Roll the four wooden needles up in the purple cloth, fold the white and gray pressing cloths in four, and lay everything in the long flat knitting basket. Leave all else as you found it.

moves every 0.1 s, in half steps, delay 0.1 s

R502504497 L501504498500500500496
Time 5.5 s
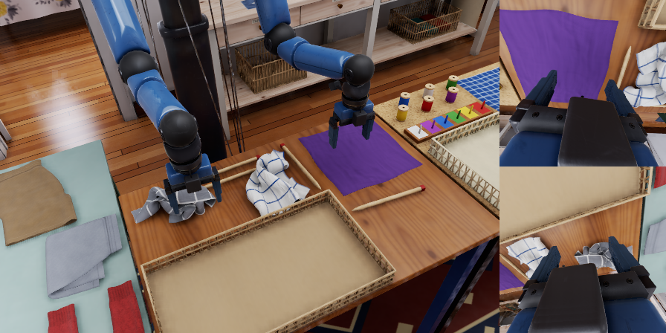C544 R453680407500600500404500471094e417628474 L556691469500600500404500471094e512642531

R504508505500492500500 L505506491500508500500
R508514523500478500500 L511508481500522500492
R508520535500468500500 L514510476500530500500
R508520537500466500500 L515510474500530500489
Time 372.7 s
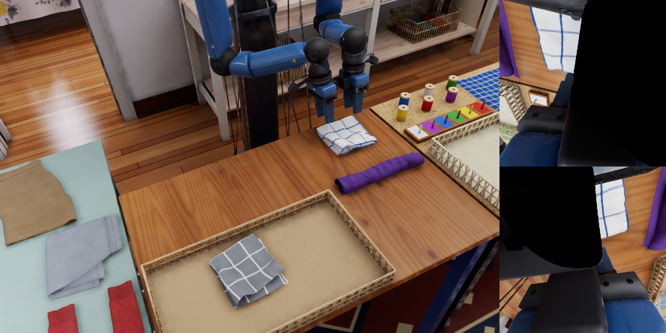C544 R545702510515598491539485409040e464663543 L568702520506599486461515591038e559661605

L499514504502500501500
R502504497
hold
hold
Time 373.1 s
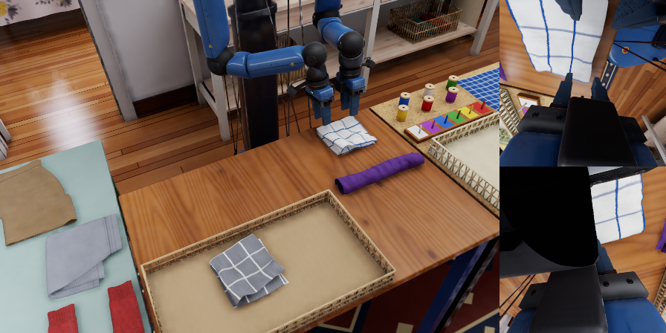C544 R544705512515599491539486409040e463663543 L568705522505599487461514591038e558661605

hold
L500502500
R503502500 L500500500
R503502500
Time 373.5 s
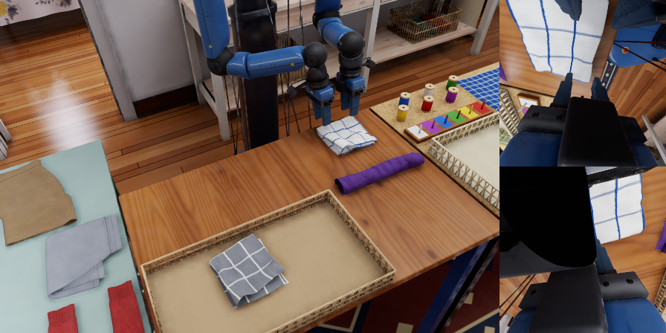C544 R544705512515598492539486409040e464663543 L568704522505599487461514591038e558661605

R501502498
hold
hold
R500516500499500504497 L500516500
R499530502500502507494 L500530503502500501496
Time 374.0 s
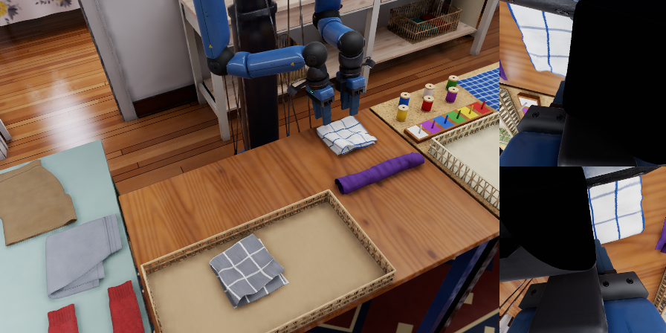C544 R544705512515599491539486409040e464663543 L568704522505599487461514591038e558661606

R499532502498502509500 L500534503
R499528502498500509500 L502530501503500500500
R500526500 L500526500
R501526498 L500524497
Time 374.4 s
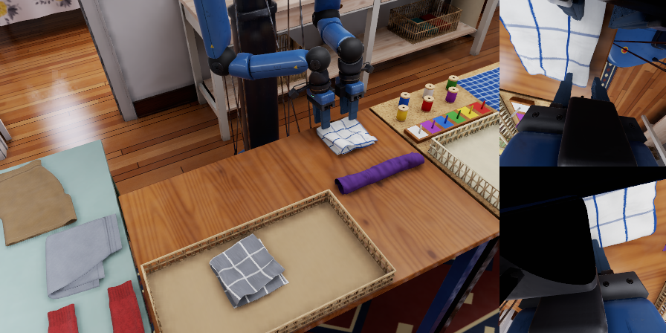C544 R544711513508599490539488409034e465663542 L567711523505599489461512591034e558661606

R498524499 L501522498
R500522500 L501522498
R501520498 L501520498
R502518497 L501516498
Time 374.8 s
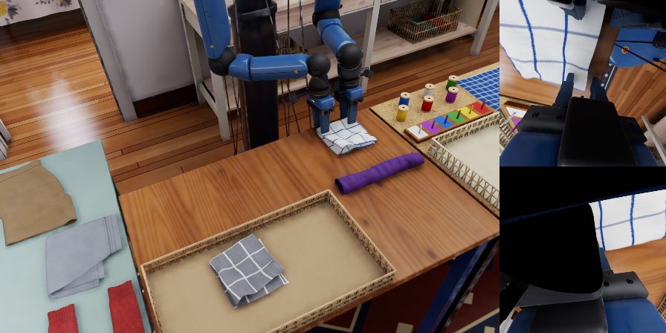C544 R543715513508599490539488409034e465663543 L567715523505599489461512591034e558661607

L501512498
R501508498
hold
hold
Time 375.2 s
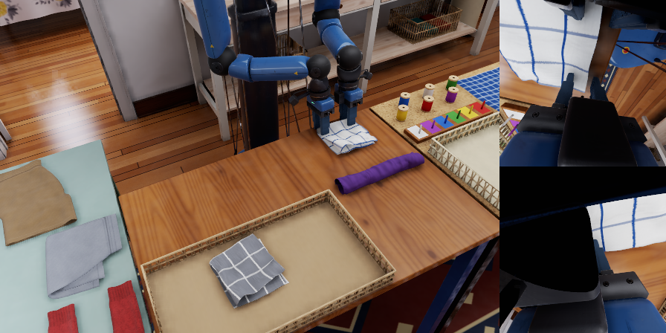C544 R543716513508599490539488409034e465663543 L567716523505599489461513591034e558661607

R502508497500500500496 L501508496500500500496
R502508494498500499492 L502508494499500502492
R503508492497500498500 L503508492497500500500
R504508491494500498487 L504508491497500498487
R506508489494500498500 L506508489497500498500
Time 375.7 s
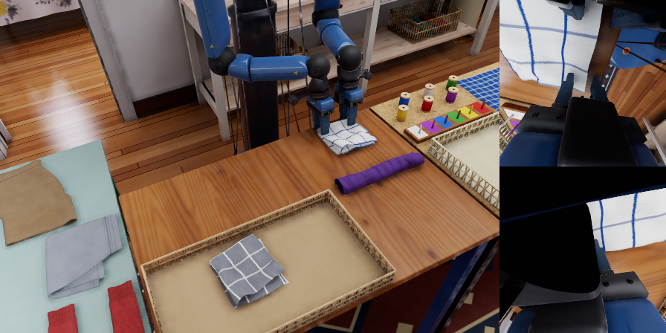C544 R543716513509599489539486409024e465663543 L567716523506599487461514591025e558661607

L504508491496500499500
R504508491497500498500 L503508492
hold
hold
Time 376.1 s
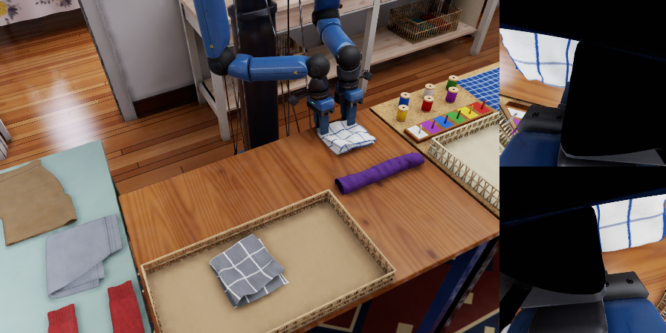C544 R544716512510599487539484409022e464663543 L568716522507599485461517590022e558660608

hold
R504508491498500499496 L504508495498500499495
R506508489495500496491 L503508492497500498490
R507508488492500497500 L504508491497500498500
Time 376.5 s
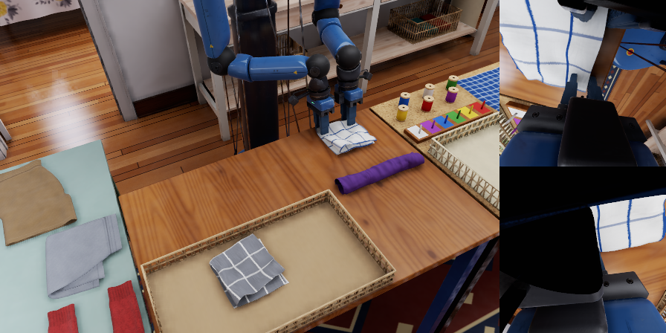C544 R544716512510598486539483409022e464663543 L568716522507598484461518590020e558660608

R506508489492500497490 L506508489494500498490
R507508488 L505510494494500498495
R504508491497500498493 L505510494496500499493
R504508491494500498500 L502510494498500499500
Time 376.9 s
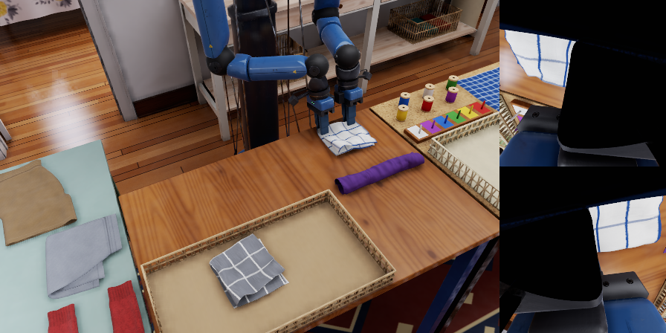C544 R545716511512598482538479410006e463663543 L568715521509597479461523589008e558660610

R502506494494500498500 L504514495498500499500
R504506495 L504514495
L502514497500500500497
L502514497
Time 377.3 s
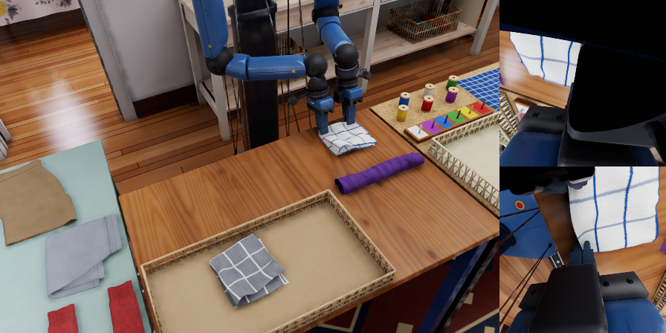C544 R544716511513597479538476411006e462663543 L568715520511597477462525589007e559660610

R504506495500500500490
hold
hold
hold
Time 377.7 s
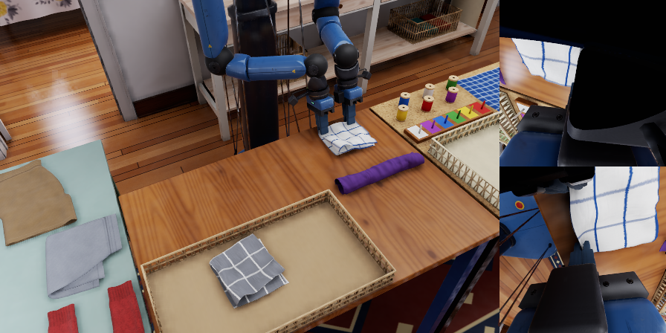C544 R545716511513597479538476411005e462663543 L569715520511597477462526589006e559660611

hold
hold
L503514500
hold
R504504495
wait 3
R502498497 L502506501
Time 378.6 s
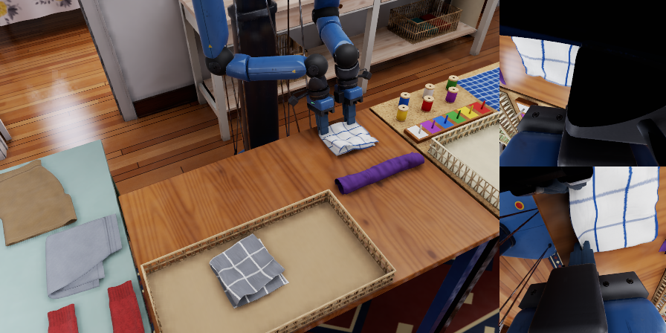C544 R545716510513597479538475411005e462663543 L569715520510597477462525589006e559660611

R502490497 L503500500
R502486497 L502494497502500501490
R501484496 L501488496502500501500
R502484494 L501486496500500500500
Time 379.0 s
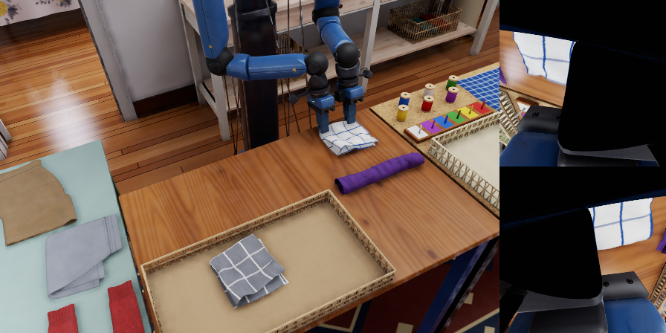C544 R545713510513597479538476411005e463663543 L569713520510597478462525589005e559660610

R503486492498500499500 L502484494498500499500
R503484492 L503484492
R504484491497500500500 L506484489498500499500
R506484489496498499500 L506482489496500499500
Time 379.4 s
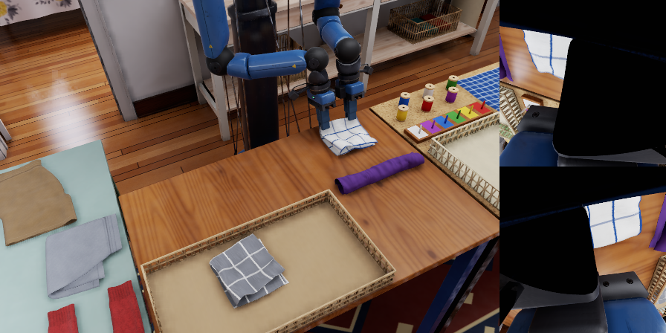C544 R545709509513597478538474411005e463663543 L569709519510597477462525589004e559660609

R506484489 L506484489
R503492492498500499500 L503492492498500499500
hold
hold
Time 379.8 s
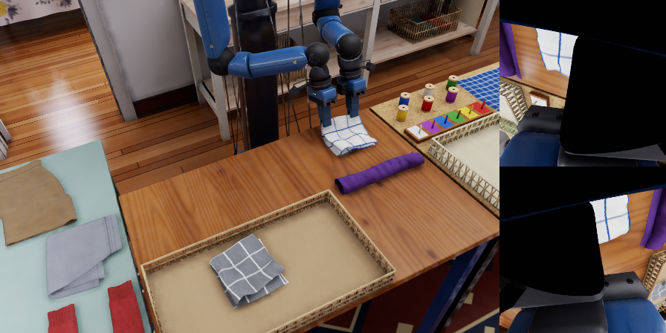C544 R546706507514596476538472412005e464663543 L570705518511596475462528588004e559660609

hold
hold
R503488492 L503490492498500499500
R506474485498500499500 L506476485497500498500
R509470482496500499500 L507470480496500499500
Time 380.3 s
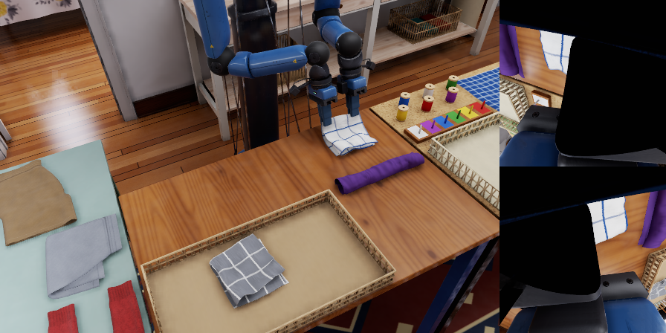C544 R547702506515596475538471412005e465663543 L570702516512596474462529588004e559660608

R507472480496500499500 L507470480496500499500
R508470479495500496500 L508470479497500498500
R508470476494500498500 L508470476497500498500
R508470476496500499500 L508470476494500498500
